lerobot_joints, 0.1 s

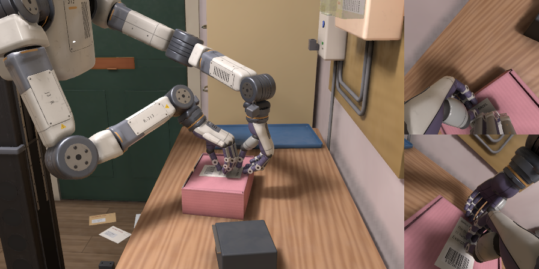R joints 18 10 -47 102 -14 -83 54, 505 -34 861, 7 -2 -100, 99 -11 7, 6, tips 16 37 124, 21 58 125, 4 58 125, -12 58 122, -28 60 109. L joints 65 -2 -83 45 66 -78 41, 563 -37 863, -59 7 -80, -80 10 59, 7, tips 15 -36 124, 21 -58 125, 4 -57 125, -13 -59 122, -28 -61 109. Torso joints 796. Base. Camera 569 -1084 1331, -11 94 -34, 99 10 -2
{"right_j1.pos": 17.7, "right_j2.pos": 10.2, "right_j3.pos": -47.4, "right_j4.pos": 101.7, "right_j5.pos": -13.6, "right_j6.pos": -82.7, "right_j7.pos": 54.4, "right_grip.pos": 6, "right_thumb_x.pos": 15.5, "right_thumb_y.pos": 37.2, "right_thumb_z.pos": 123.8, "right_index_x.pos": 21.1, "right_index_y.pos": 57.5, "right_index_z.pos": 125.0, "right_middle_x.pos": 4.1, "right_middle_y.pos": 58.5, "right_middle_z.pos": 124.9, "right_ring_x.pos": -12.3, "right_ring_y.pos": 58.4, "right_ring_z.pos": 121.7, "right_little_x.pos": -27.6, "right_little_y.pos": 60.0, "right_little_z.pos": 109.2, "left_j1.pos": 65.0, "left_j2.pos": -2.0, "left_j3.pos": -83.0, "left_j4.pos": 45.4, "left_j5.pos": 66.3, "left_j6.pos": -77.8, "left_j7.pos": 41.3, "left_grip.pos": 7, "left_thumb_x.pos": 14.9, "left_thumb_y.pos": -35.6, "left_thumb_z.pos": 123.9, "left_index_x.pos": 20.8, "left_index_y.pos": -57.6, "left_index_z.pos": 124.8, "left_middle_x.pos": 4.1, "left_middle_y.pos": -56.7, "left_middle_z.pos": 124.6, "left_ring_x.pos": -12.7, "left_ring_y.pos": -58.6, "left_ring_z.pos": 121.6, "left_little_x.pos": -27.8, "left_little_y.pos": -61.1, "left_little_z.pos": 108.9, "t1.pos": 795.6, "forward.pos": 0.0, "left.pos": 0.0, "turn_left.pos": 0.0}

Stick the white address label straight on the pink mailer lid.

{"right_j1.pos": 17.5, "right_j2.pos": 10.2, "right_j3.pos": -47.4, "right_j4.pos": 100.6, "right_j5.pos": -13.7, "right_j6.pos": -81.5, "right_j7.pos": 54.6, "right_grip.pos": 0, "right_thumb_x.pos": 15.5, "right_thumb_y.pos": 40.2, "right_thumb_z.pos": 122.8, "right_index_x.pos": 21.1, "right_index_y.pos": 55.5, "right_index_z.pos": 125.0, "right_middle_x.pos": 4.1, "right_middle_y.pos": 57.5, "right_middle_z.pos": 124.9, "right_ring_x.pos": -12.3, "right_ring_y.pos": 58.7, "right_ring_z.pos": 121.6, "right_little_x.pos": -27.8, "right_little_y.pos": 59.4, "right_little_z.pos": 109.3, "left_j1.pos": 64.5, "left_j2.pos": -2.9, "left_j3.pos": -83.0, "left_j4.pos": 42.9, "left_j5.pos": 66.6, "left_j6.pos": -77.1, "left_j7.pos": 39.8, "left_grip.pos": 21, "left_thumb_x.pos": 14.7, "left_thumb_y.pos": -34.8, "left_thumb_z.pos": 124.4, "left_index_x.pos": 21.8, "left_index_y.pos": -65.6, "left_index_z.pos": 126.8, "left_middle_x.pos": 4.1, "left_middle_y.pos": -76.5, "left_middle_z.pos": 130.5, "left_ring_x.pos": -12.8, "left_ring_y.pos": -59.5, "left_ring_z.pos": 121.7, "left_little_x.pos": -27.8, "left_little_y.pos": -61.1, "left_little_z.pos": 108.9, "t1.pos": 795.1, "forward.pos": -0.2, "left.pos": -0.1, "turn_left.pos": 0.0}
